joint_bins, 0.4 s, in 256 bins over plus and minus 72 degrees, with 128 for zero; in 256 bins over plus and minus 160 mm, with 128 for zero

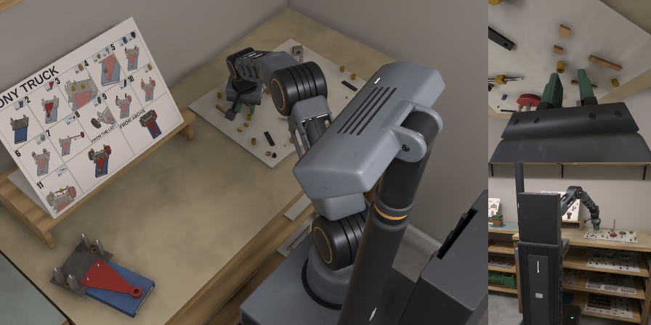R joints 27 49 76 -9 46 -141, 577 -282 51, 10 -17 -98, 86 50 0, 28. Torso joints 505. Base. Camera -205 616 1186, 43 -49 -76, -75 -66 0

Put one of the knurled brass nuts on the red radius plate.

128 127 130 128 127 128 77 128 128 128 128
